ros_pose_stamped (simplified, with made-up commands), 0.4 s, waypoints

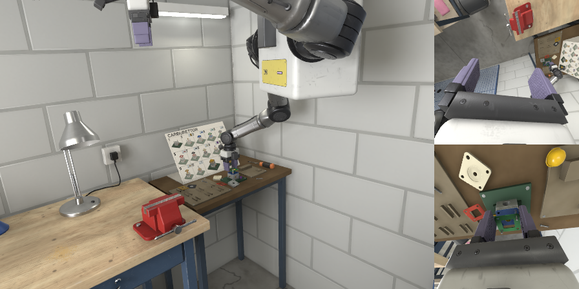R 112 -645 60, 0 0 -100, -86 -50 0, 45. L 448 -30 691, 0 0 -100, 0 -100 0, 94. Base. Camera 385 841 618, -13 -95 -27, -99 16 -6
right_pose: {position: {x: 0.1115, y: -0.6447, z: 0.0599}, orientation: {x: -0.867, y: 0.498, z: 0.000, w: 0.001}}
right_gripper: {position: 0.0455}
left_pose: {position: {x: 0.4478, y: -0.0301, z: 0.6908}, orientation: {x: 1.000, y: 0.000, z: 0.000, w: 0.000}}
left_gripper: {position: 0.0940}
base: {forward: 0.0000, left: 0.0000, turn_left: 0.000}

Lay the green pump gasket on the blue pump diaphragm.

right_pose: {position: {x: 0.1119, y: -0.6443, z: 0.0492}, orientation: {x: -0.867, y: 0.498, z: -0.001, w: 0.001}}
right_gripper: {position: 0.0377}
base: {forward: 0.0001, left: 0.0001, turn_left: 0.000}
